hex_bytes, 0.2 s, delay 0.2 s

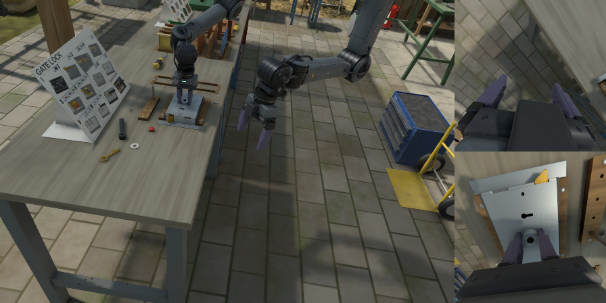R -112 707 1152, -2 100 4, -99 -3 12, 32. L 132 582 778, -15 98 -9, -54 0 84, 94. Base. Camera 761, 6 64 76, 100 -10 0

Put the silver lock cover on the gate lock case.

7FA80081F82780B7FCFF9800800800800800800000800800800
